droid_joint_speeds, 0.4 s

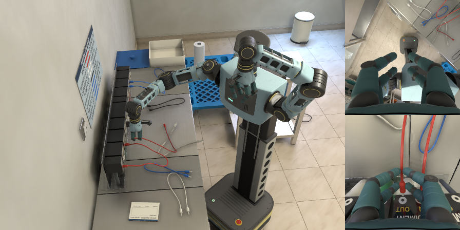R joints 55 52 -53 79 67 -93 -31, 536 -370 1025, 3 -2 -100, 65 76 0, 3, tips 18 -11 130, 19 8 130, -19 12 130, -19 -13 130. L joints 169 30 -119 83 -27 115 -40, 316 156 1500, 0 0 -100, 0 -100 0, 22, tips 19 19 131, 19 -19 131, -19 -19 131, -19 19 132. Torso joints 839. Base. Camera 1169 769 2325, -46 -59 -67, -75 66 -6

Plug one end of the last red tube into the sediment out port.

[0.09, -0.10, -0.01, -0.27, -0.03, -0.01, -0.17, 1.00, 0.000, 0.010, -0.008, 0.000, -0.016, -0.017, 0.000, -0.016, -0.016, 0.000, 0.018, -0.016, 0.00, 0.00, 0.00, 0.00, 0.00, 0.00, 0.00, 0.80, 0.000, 0.000, 0.000, 0.000, 0.000, 0.000, 0.000, 0.000, 0.000, 0.000, 0.000, 0.000, 0.000, 0.000, 0.000, 0.000]
